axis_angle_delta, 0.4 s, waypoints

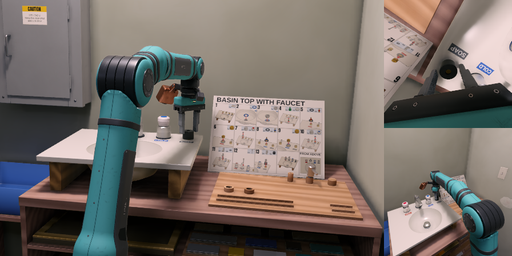R 761 -218 977, 0 0 -100, -61 79 0, 52. Base. Camera -841 -192 1328, 98 -2 -21, -2 -100 3

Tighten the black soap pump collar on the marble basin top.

position: 0.0 0.0 0.1; rotation: 0.01 -0.01 1.00 55.3
base: 0.0 0.0 0.0
